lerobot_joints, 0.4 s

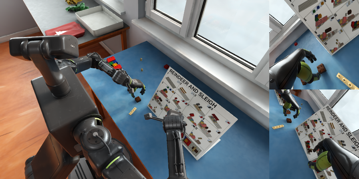R joints 82 82 -82 134 76 -55 21, 381 -244 145, 1 -1 -100, 82 57 0, 22, tips 15 21 124, 15 72 125, 6 43 74, -10 40 66, -21 39 60. L joints 57 34 -75 127 29 -95 77, 411 67 61, 0 -1 -100, -100 9 0, 44, tips 15 -17 124, 23 -76 126, 6 -76 126, -10 -40 66, -21 -39 60. Torso joints 328. Base. Camera 32 -482 875, 36 55 -75, 82 -57 -2
{"right_j1.pos": 81.8, "right_j2.pos": 81.8, "right_j3.pos": -82.4, "right_j4.pos": 133.7, "right_j5.pos": 75.7, "right_j6.pos": -55.5, "right_j7.pos": 21.1, "right_grip.pos": 23, "right_thumb_x.pos": 15.2, "right_thumb_y.pos": 20.9, "right_thumb_z.pos": 124.4, "right_index_x.pos": 15.0, "right_index_y.pos": 72.5, "right_index_z.pos": 125.3, "right_middle_x.pos": 6.5, "right_middle_y.pos": 43.1, "right_middle_z.pos": 74.2, "right_ring_x.pos": -9.8, "right_ring_y.pos": 40.2, "right_ring_z.pos": 65.9, "right_little_x.pos": -21.5, "right_little_y.pos": 39.3, "right_little_z.pos": 59.7, "left_j1.pos": 57.2, "left_j2.pos": 33.9, "left_j3.pos": -74.9, "left_j4.pos": 127.2, "left_j5.pos": 28.8, "left_j6.pos": -94.6, "left_j7.pos": 76.5, "left_grip.pos": 46, "left_thumb_x.pos": 14.9, "left_thumb_y.pos": -17.3, "left_thumb_z.pos": 124.4, "left_index_x.pos": 23.4, "left_index_y.pos": -76.1, "left_index_z.pos": 125.7, "left_middle_x.pos": 6.1, "left_middle_y.pos": -76.4, "left_middle_z.pos": 125.6, "left_ring_x.pos": -9.8, "left_ring_y.pos": -40.3, "left_ring_z.pos": 66.2, "left_little_x.pos": -21.5, "left_little_y.pos": -39.2, "left_little_z.pos": 59.6, "t1.pos": 328.2, "forward.pos": 0.0, "left.pos": 0.0, "turn_left.pos": 0.0}

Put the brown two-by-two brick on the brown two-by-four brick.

{"right_j1.pos": 81.8, "right_j2.pos": 81.8, "right_j3.pos": -82.4, "right_j4.pos": 133.7, "right_j5.pos": 75.7, "right_j6.pos": -55.5, "right_j7.pos": 21.1, "right_grip.pos": 23, "right_thumb_x.pos": 15.3, "right_thumb_y.pos": 21.6, "right_thumb_z.pos": 124.4, "right_index_x.pos": 14.9, "right_index_y.pos": 71.8, "right_index_z.pos": 125.3, "right_middle_x.pos": 5.7, "right_middle_y.pos": 43.3, "right_middle_z.pos": 74.1, "right_ring_x.pos": -9.9, "right_ring_y.pos": 40.2, "right_ring_z.pos": 65.7, "right_little_x.pos": -20.9, "right_little_y.pos": 39.5, "right_little_z.pos": 59.0, "left_j1.pos": 54.5, "left_j2.pos": 33.8, "left_j3.pos": -76.8, "left_j4.pos": 125.2, "left_j5.pos": 25.1, "left_j6.pos": -91.8, "left_j7.pos": 76.8, "left_grip.pos": 46, "left_thumb_x.pos": 15.1, "left_thumb_y.pos": -17.2, "left_thumb_z.pos": 124.5, "left_index_x.pos": 23.3, "left_index_y.pos": -76.3, "left_index_z.pos": 125.7, "left_middle_x.pos": 6.1, "left_middle_y.pos": -76.6, "left_middle_z.pos": 125.7, "left_ring_x.pos": -9.7, "left_ring_y.pos": -40.5, "left_ring_z.pos": 65.9, "left_little_x.pos": -21.1, "left_little_y.pos": -39.5, "left_little_z.pos": 59.7, "t1.pos": 328.2, "forward.pos": 0.1, "left.pos": 0.0, "turn_left.pos": 0.0}
